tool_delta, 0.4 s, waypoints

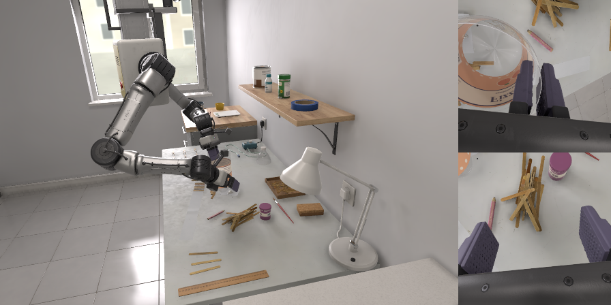R -39 562 1057, 46 70 54, 83 -12 -55, 94. L -88 532 1276, 28 91 -31, -36 -20 -91, 9. Base. Camera 791, -2 37 93, 100 4 0

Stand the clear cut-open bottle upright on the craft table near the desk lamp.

R500500500 L501500500500500500499 B474372536
